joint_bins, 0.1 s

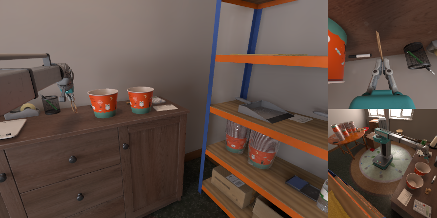R joints -77 218 237 1 -56 0, 285 1018 108, 12 54 -83, -98 22 0, 1. Torso joints 570. Camera 309 7 347, 46 83 -32, 88 -48 1

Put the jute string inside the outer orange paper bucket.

128 128 128 128 128 128 1 136
